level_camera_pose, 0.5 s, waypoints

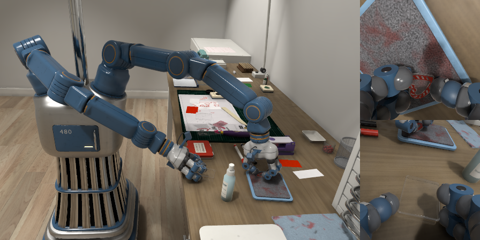R 96 569 793, 88 42 -22, -15 -19 -97, 39, tips 0 -33 115, 15 26 117, -16 31 118. L 302 562 775, 19 97 -15, -81 24 53, 18, tips 0 21 108, 15 -16 108, -15 -21 110. Camera 1345, 2 44 90, 100 -5 0
R524642448588542478485481403039t500500500i500500500m500500500 L576640444519597485419524553018t500500500i500500500m500500500

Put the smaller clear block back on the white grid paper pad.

R524642448588542478485481403025t500503500i500501500m501493498 L576638444519597485419524553033t500507500i500490501m500494499
